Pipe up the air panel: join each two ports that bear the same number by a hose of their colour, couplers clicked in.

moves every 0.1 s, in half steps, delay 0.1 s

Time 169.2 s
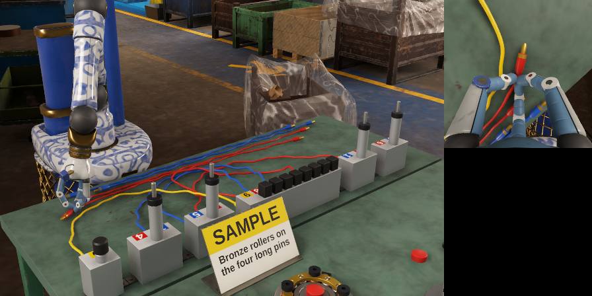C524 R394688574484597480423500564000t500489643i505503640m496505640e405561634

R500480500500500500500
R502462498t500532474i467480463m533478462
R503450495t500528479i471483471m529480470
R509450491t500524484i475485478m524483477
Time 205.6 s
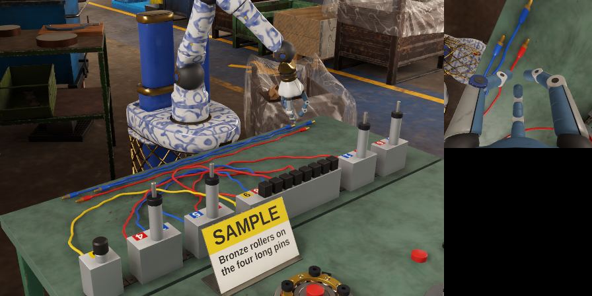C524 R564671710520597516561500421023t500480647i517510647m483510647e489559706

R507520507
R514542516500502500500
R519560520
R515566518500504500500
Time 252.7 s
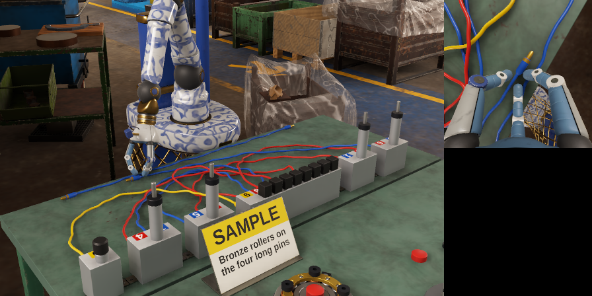C524 R435686626491591460444528578022t500480647i517510647m485509646e456561693

R505504495520506509500m496502501
R501506496522508511500
R501506494524508511500m495502502
R501506494524508511500m494503503
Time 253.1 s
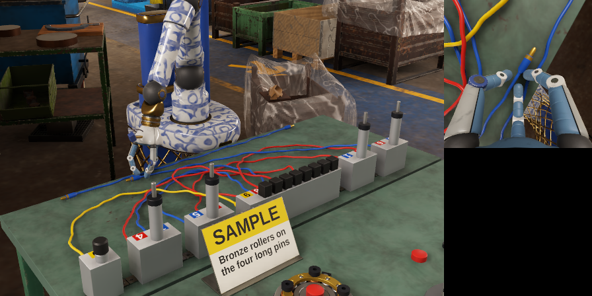C524 R436687626485595471446517582021t500480647i517510647m486509645e473564686

R499506496520506509500
Rm493504504
Rm492504504
hold
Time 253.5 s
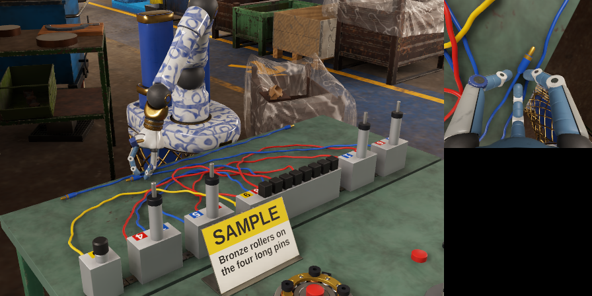C524 R436687626478597487449500586021t500480647i517510647m486508645e483569681

Rm491505504
Rt500505500i495498500m499501503
R498508500m500500502
Rt500505500i495497500m501500502
R498508498t500505500i495497500m501500502
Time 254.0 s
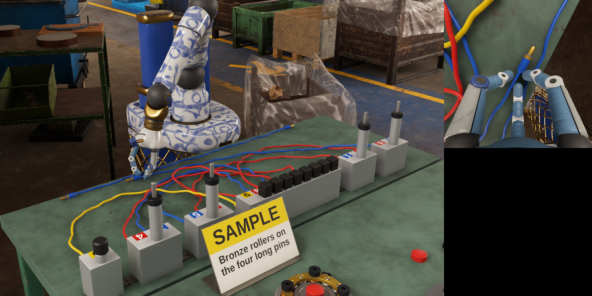C524 R436687626478597487449500586015t500484647i514508647m488507645e483569681

Rt500505500i495497500m501499502
R498510500t500505500i495497500m501499502
R498510500t500505500i495497500m501498502
Rt500506499i494496499m502498501
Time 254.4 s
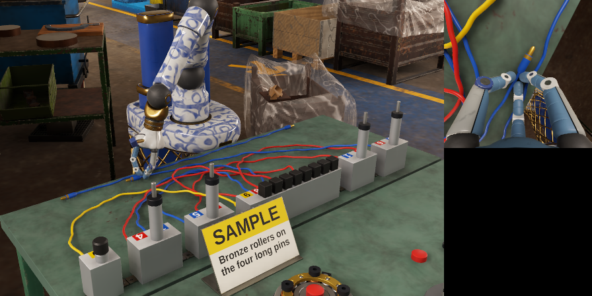C524 R436687625478597486449501586007t500487647i509506647m490507645e483569681

Rt500507499i493496499m503497501
Rt500502498i492495498m499500500
Rt500513493i485491490m511492493
Rt500530480i465479467m531481473
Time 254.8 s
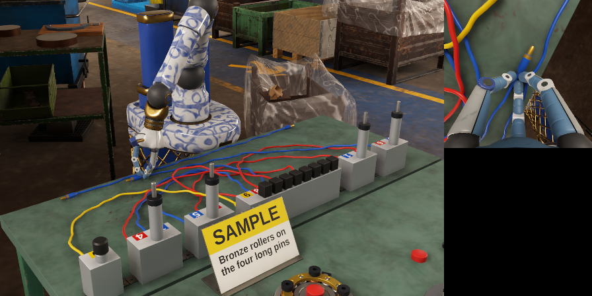C524 R436687625478597486449501586005t500488648i508505649m491506647e483569681

R498500500t500543465i455474441m542475450
R498478502t500544460i453472433m540474445
R506454499t500542463i454473437m537475451
R518438495t500538470i457475448m533477461
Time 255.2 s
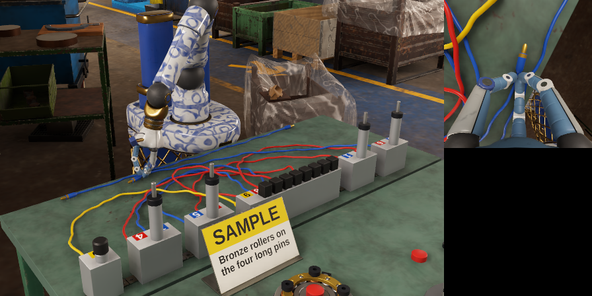C524 R436685625478597487449500586000t500490647i507504648m498505643e483568682

R517448493t500534476i460477458m529479469
R508474497t500531480i463478464m526481475
Rt500534475i460476456m530479468
Rt500538470i457474448m533477461
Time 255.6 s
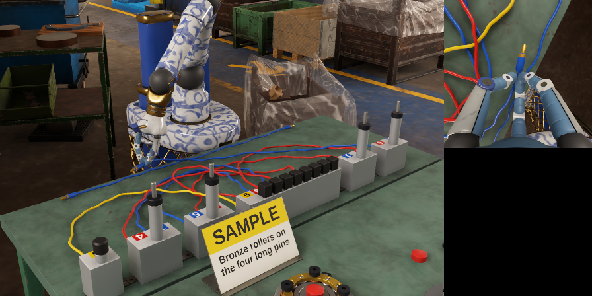C524 R439675625478597487449500586000t500490647i507505649m498505643e486565688

Rt500541465i455473440m536475454
Rt500543461i453472433m538474448
hold
R520490501498492500500
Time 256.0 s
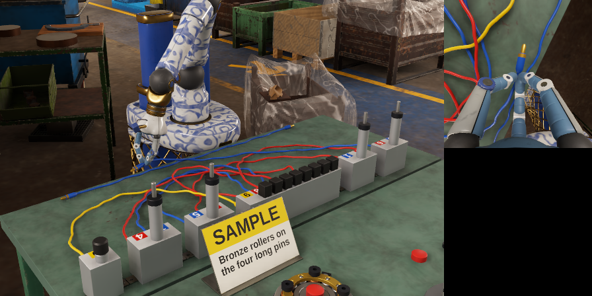C524 R439675625478597487449500586000t500490647i507505648m498505643e486565688

R547478501498480500500
R567470505496472499500e493474553
R577468505496468499500t500541464i455473439m536475453e486472559
R583470504496466499500t500537470i457475448m533477461e488478554
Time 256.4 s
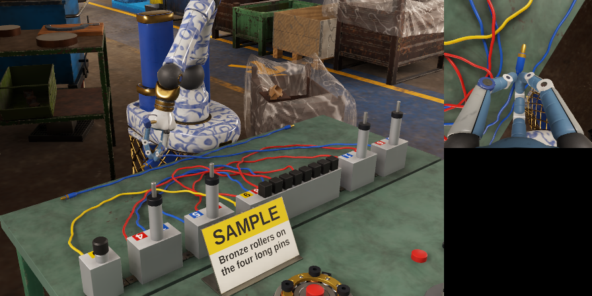C524 R448671625480596482439502579000t500490647i507505648m498505643e485561696

R585474504495466497500t500535474i459476455m531478467
R587478502495466497500t500537471i458475450m532477463
R587482502497466496500t500540466i455473442m535476455
R587486502497466496500t500538469i457474447m534476460
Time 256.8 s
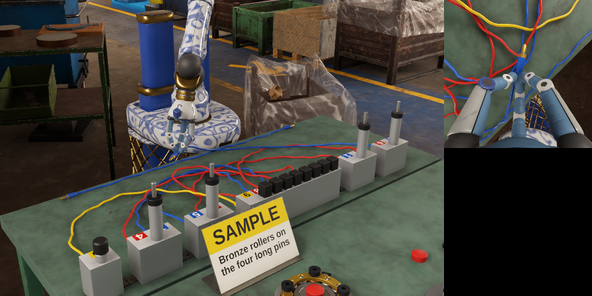C524 R467665625487596474420505560000t500490647i507505649m498505643e483557707

R587490502495466495500t500540466i455473442m535475455
R587494504495466495500t500538469i457474447m534476460
R589496503497466494500i456474446m534476459
R589498499497464494500t500535473i459475453m531478465
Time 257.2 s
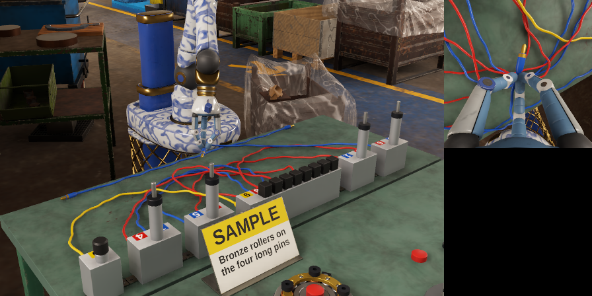C524 R486663626497595469408509537000t500490647i507505648m498505643e482556711

R589500497497464494500t500533476i461476458m529479470
R588502495497466494500t500537471i458475450m532477463
R586504492497466494500t500540466i455473442m535476455
R585508486499466494500t500543461i454472434m538474448
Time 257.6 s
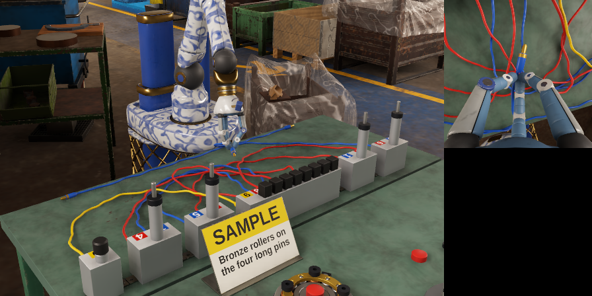C524 R504663625507594468402512514000t500490647i507505649m498505643e485557710

R584510478499466494500i454472433
R576514465499466494500
R568520452499466494500
R561530443499468494500
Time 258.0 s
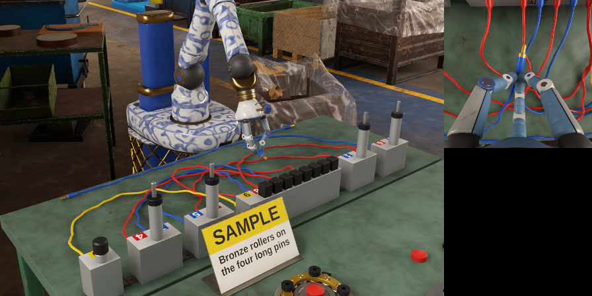C524 R524665622518594470402515488000t500490647i507505648m498505643e491561702

R554540440499472494500
R543542447497482494500
R529540460497492496500
R515526478
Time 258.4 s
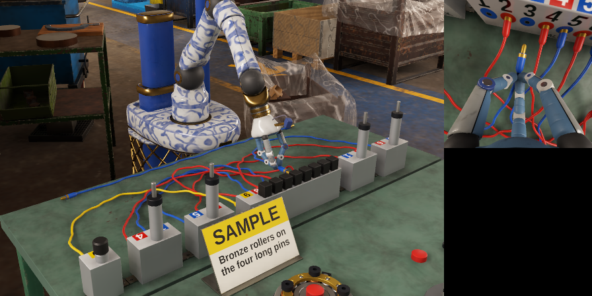C524 R538673609528593475408519466000t500490647i507505648m498505643e497570687

R505510489i454473434
Rt500539468i456474445m535476458
Rt500535473i459476454m531478466
Rt500530479i464478464m526481474
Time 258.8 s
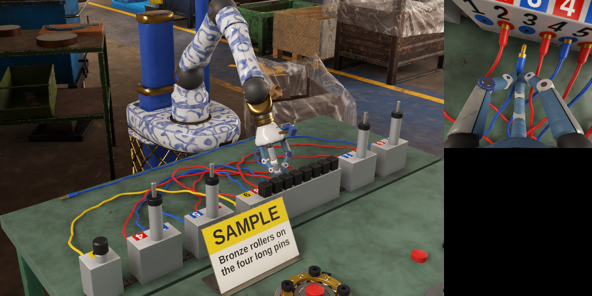C524 R540677606529592475408519465000t500490647i507505648m498505643e499573684

R502500498t500525484i469481473m520484482
R507500491t500525485i470482474m520485483
R512502484502498502500
R514502484
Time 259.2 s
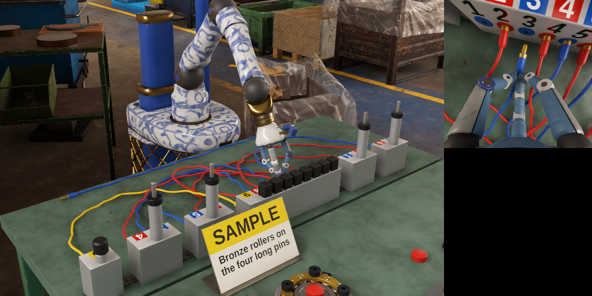C524 R541677605529592475408519465000t500490647i507505649m498505643e499573683

R510500486
R508498489
R508500489
R508500489
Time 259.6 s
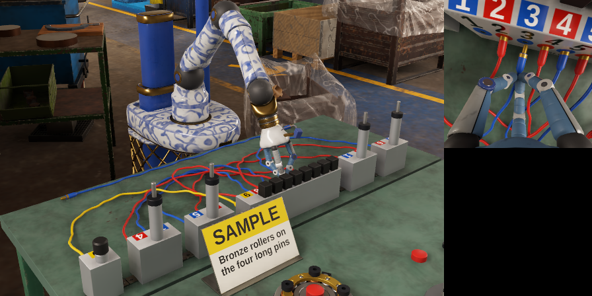C524 R544677602529593476409519464000t500490647i507505649m498505644e501576681

R507498489
R507498489t500526484i468480472m522483481
R507502491t500530479i464478464m526481474
R507502493t500534474i460476456m530478467
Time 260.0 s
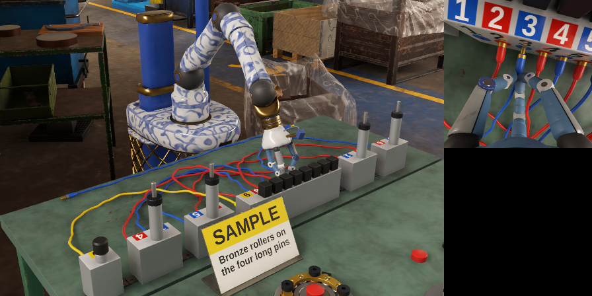C524 R545677600528593476409519464000t500490647i507505649m498505644e502578680

R505498493498500498500t500538470i457474448m533477461
R505498493t500540465i455473441m536475454
Rt500543460i454472433m538474447
R507500493
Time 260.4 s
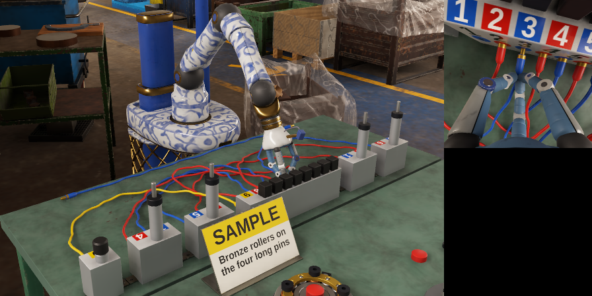C524 R545677599529593476409519464000t500490647i506505649m498506643e502578680

R510498486
R514498484
R517498479
R519502477
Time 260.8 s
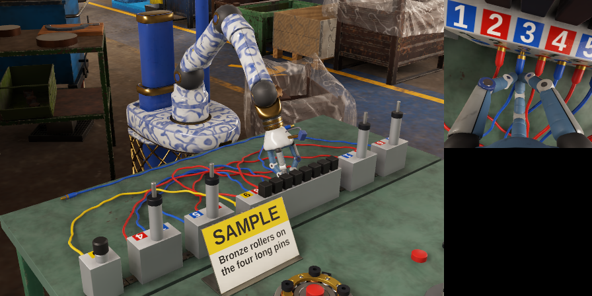C524 R546677598529593476409519464000t500490647i506505648m498506643e503579679

R519502479
R516498482
Rt500542461
R512496486
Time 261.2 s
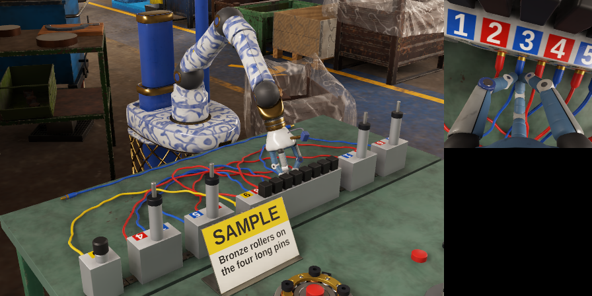C524 R547677597528593477409519464000t500491647i506505648m498506643e504581678

R505496493
R500498500
R496498503
R496498503
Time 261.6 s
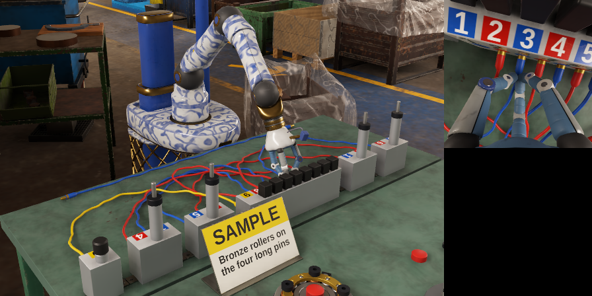C524 R547677597528593477409519464000t500491647i506505648m498506643e504579679

R496496503
R498496500
hold
hold
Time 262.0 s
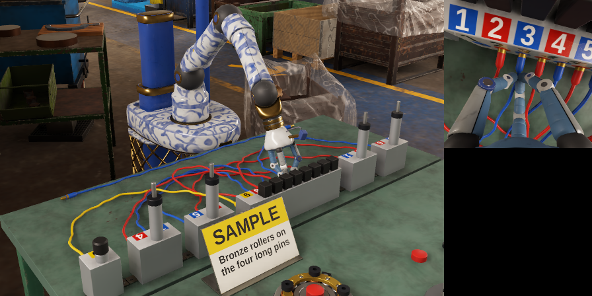C524 R546677598529593476409519464000t500490647i506505648m498505643e503578679

Rt500542462i454472435m537474449
Rt500531475i463477457m529480468
Rt500508493i488492487m505493493
Rt500492499i509504497m487504502
Rt500490500i511506498m484505504
Rt500489501i511507500m482506506
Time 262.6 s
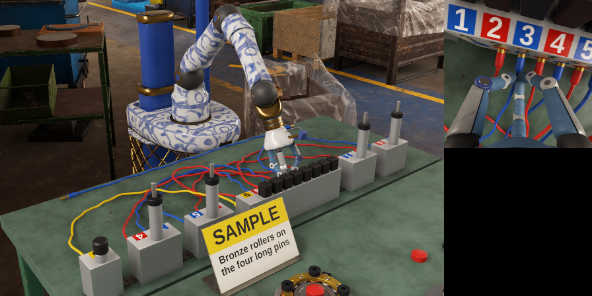C524 R546677598529593476409519464002t500488645i508504646m497505641e503578679

Rt500495501i506504501m486505504
Ri502501501m490504502
Rt500501500m493502502
Rt500501500m497501501
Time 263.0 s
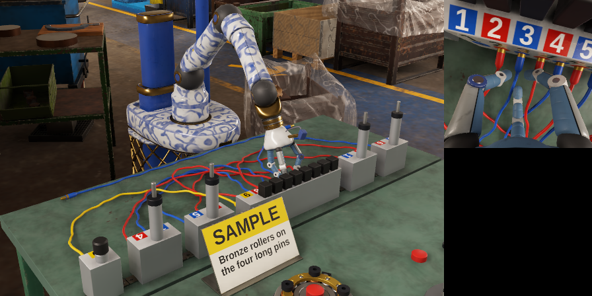C524 R546676598529593476409519464027t500479646i518510646m479511647e503578679

R500492502
R497468507m502499500
R490442514500498500500m503498499
R479430525500490502500m505498499
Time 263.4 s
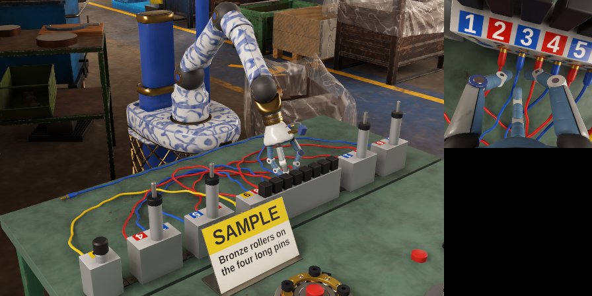C524 R546672599529593476409519464028t500480646i517510646m477512648e502577681

R473430536501482504500m505498499
R468442547501474504500
R467460555501468504500
R475476564501466504500
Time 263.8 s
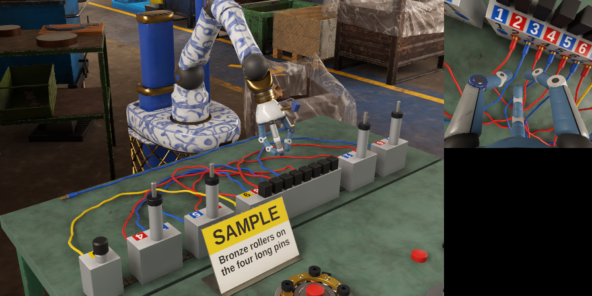C524 R540659606530593479414517452024t500480646i517510646m482510647e495568689

R488488572501464504500
R497498577501464506500
R503506576501464506500
R509510576501466504500
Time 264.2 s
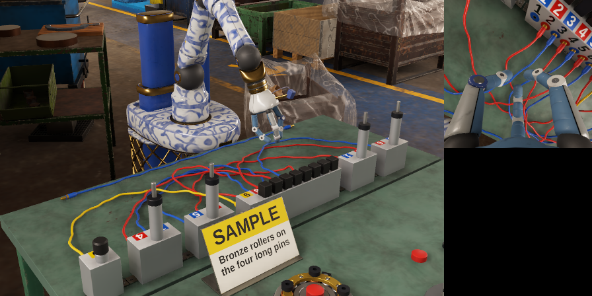C524 R537656624532594488431514429024t500480646i517510646m483510647e488561697

R511512575499466504500
R511512575499464504500
R511512575501466504500
R511512575500466502500
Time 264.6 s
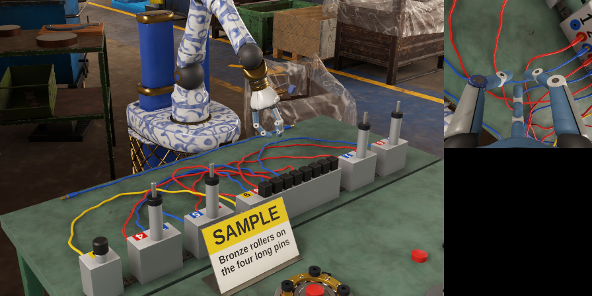C524 R539659641532595495452511413024t500480646i517510646m483510647e485558704

R511512575498466502500
R511512575498466502500
R511512575498466502500
R511512575498466502500
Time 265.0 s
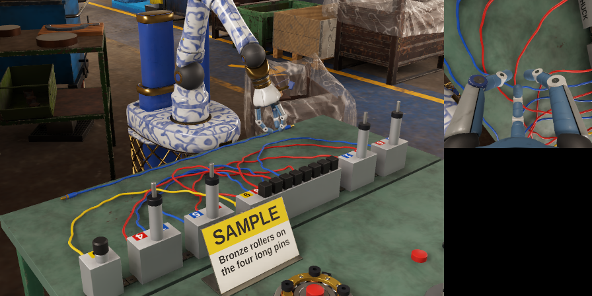C524 R542662658531595501476509403024t500480646i517510646m483510647e482556710

R511510575498466502500
R510512573498466502500
R511512575498464502500
R511512575496464503500
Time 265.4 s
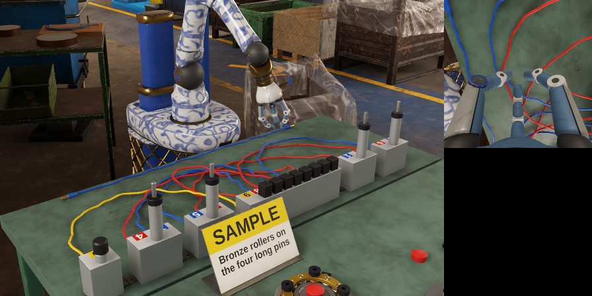C524 R544664675528596506502506400024t500480646i517510646m483510647e480555715

R511510575496466501500
R511510575498466500500
R511512575498466500500
R513514575498466500500
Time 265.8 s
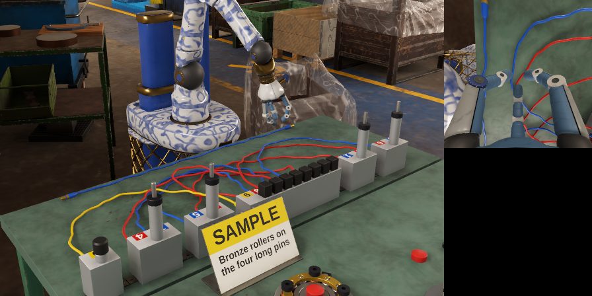C524 R546667690525596510525503403024t500480646i517510646m483510647e479554719

R510518573498466500500
R510522571498466498500
R510528569498468498500
R508532559498476500500
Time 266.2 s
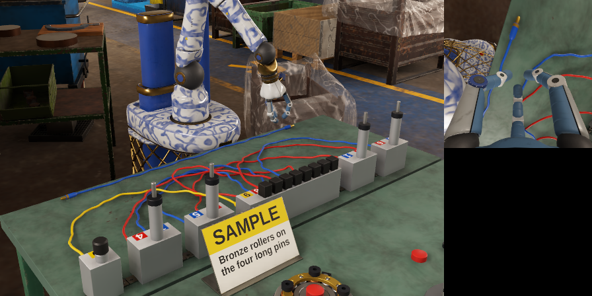C524 R549672708522597514552500415024t500480646i517510646m483510647e480554721

R506530544500484500500
R503518522
hold
R500498500
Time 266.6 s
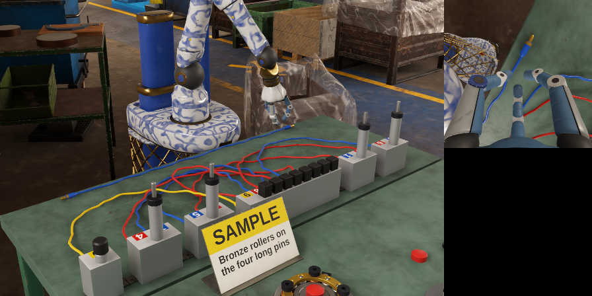C524 R550677716520597516561500420024t500480646i517510646m483510647e485555720

R500498500
R502502502
R512512510
R521522519
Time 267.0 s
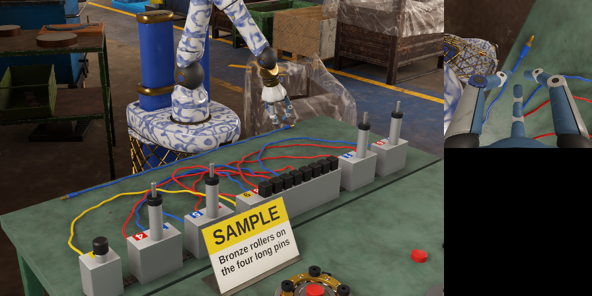C524 R550677717521597516560500420024t500480646i517510646m483510647e485555720

R523534521
R519542518
R512538510
R503528504
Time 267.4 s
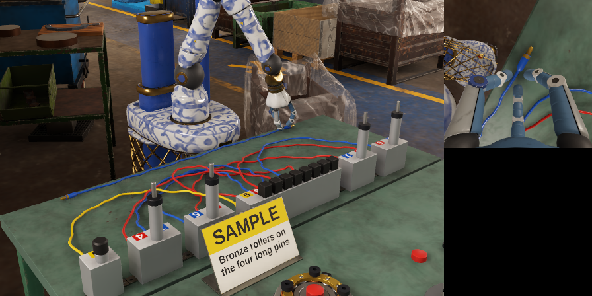C524 R554684720520597516561500420024t500480646i517510646m483510647e494558717

R498514500
hold
hold
R500506502t500503500i497498500m498500502
R500508502t500505500i496498500m500499502
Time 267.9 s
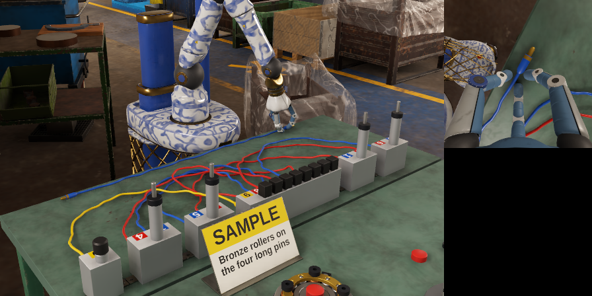C524 R555687721521597515560500420021t500480646i517510646m487509644e497559715

R500510502i496498500
Rt500504500i496497500m500499502
R502510500t500504500i496497500m500498502
Ri496497500m500498502
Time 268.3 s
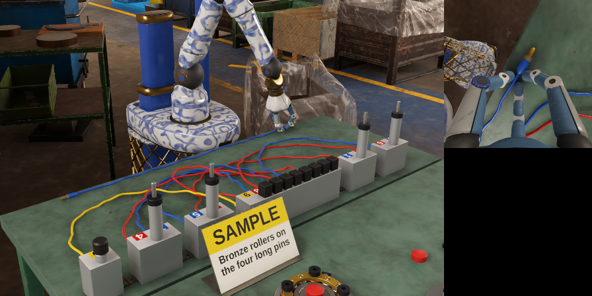C524 R554687721520597516560500420014t500484646i514508647m490508645e497559715

Rt500504501i495497500m500498502
Ri495497500m501498502
Rt500505500i495497499m501498501
Rt500506500i495497500m502497501
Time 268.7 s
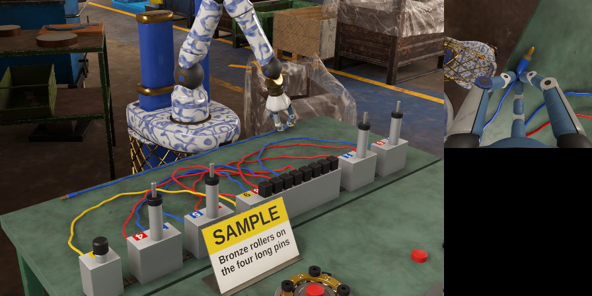C524 R554687721520597516561501420007t500487647i509506647m492506646e497559715

Rt500507499i494496499m503497500
R504512499t500502499i494496499
R504502499t500504498m501498499
R504490497t500522488i476485481m521486484
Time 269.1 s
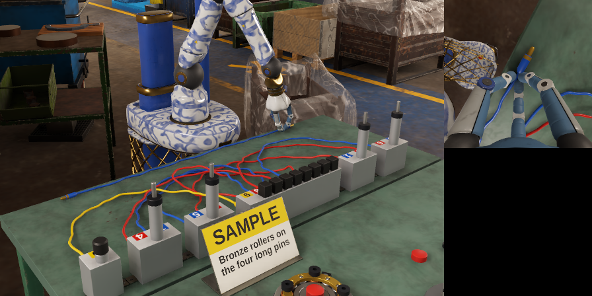C524 R554687721520597516560501420004t500487648i507505649m493506647e497559715

R503468495t500537474i461477457m537477461
R501452494t500539469i458475449m538476455
R502452488t500534475i462477458m532479466
R506458485t500529481i467480468m526483475
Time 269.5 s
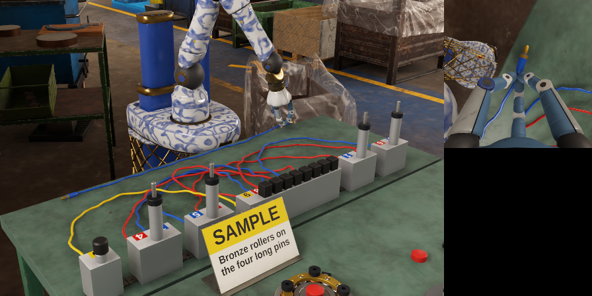C524 R555682720521597516560500420000t500489648i506504648m498504645e492557718

R505476489t500525485i471482474m522485481
hold
R500500500
hold
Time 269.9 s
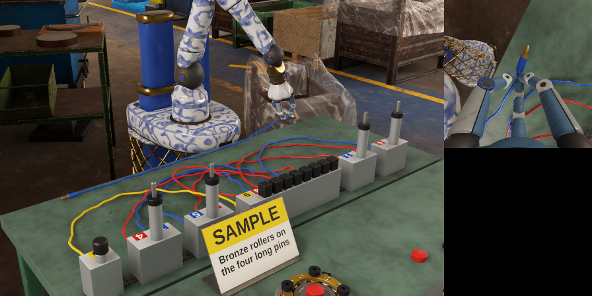C524 R556675718521597516560500420000t500489648i506504648m498504645e488556719

hold
hold
R511490480500514500500
R523482460502530500500
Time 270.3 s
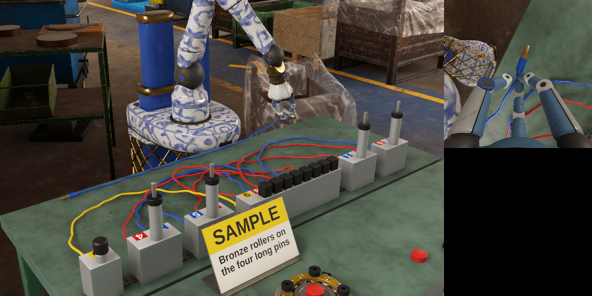C524 R556675718521597516560500420000t500489648i506504648m498504645e488556719

R527480452502534498500
R527480450502534498500
R525480448502536498500
R525482448502536498500
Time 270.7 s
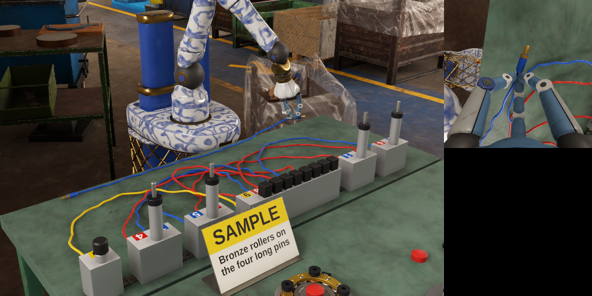C524 R562671707525596511536501407000t500489648i506504649m498504645e488556718

R523484448500534498500
R523484446500534498500
R520486445502534498500
R518490443502536498500
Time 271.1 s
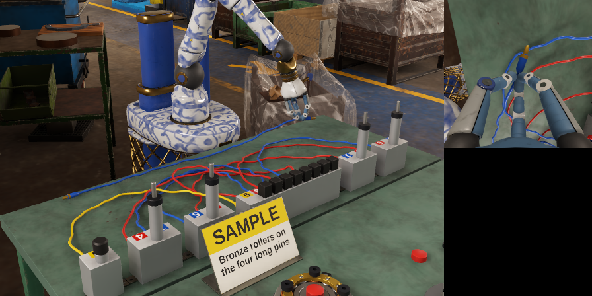C524 R567667695528596505510502401000t500489648i506504649m498504645e490557717

R516492443500536498500
R514492443500534498500
R512494442500534498500
R512496442500534498500
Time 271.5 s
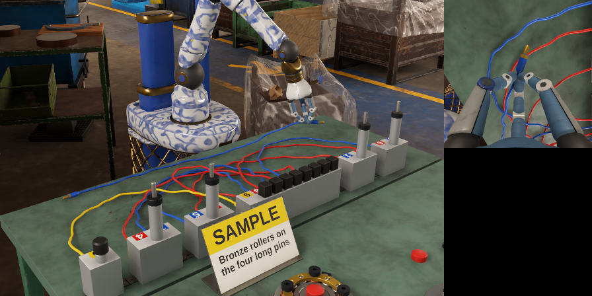C524 R571665682530595498483503401000t500489648i506504649m498504645e493558714

R510498442499536496500
R508498440499536496500
R508498440500534498500
R508502440500534498500
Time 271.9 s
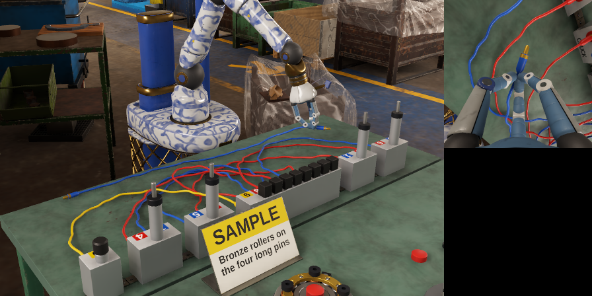C524 R573665668530595490458504410000t500489648i506504649m498504645e497560712

R506502441498534498500
R502502441498534498500
R502504441499536496500t500527483i468481471m524483478
R499506439497536496500t500525485i471482474m522485481
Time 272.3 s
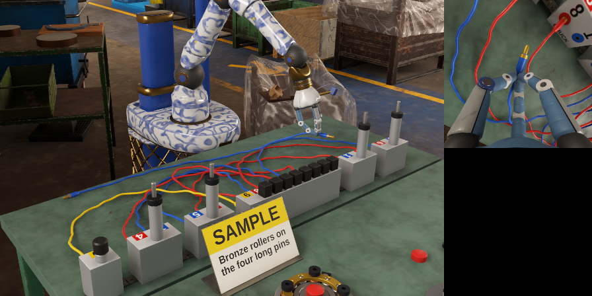C524 R574665655527595482435505424000t500489648i506504649m498504645e502563710

R494510442498534498500t500527483i468481471m524484478
R490516445498534498500
R494524444498532498500t500525485i471482474m522485481
R502532445498528498500
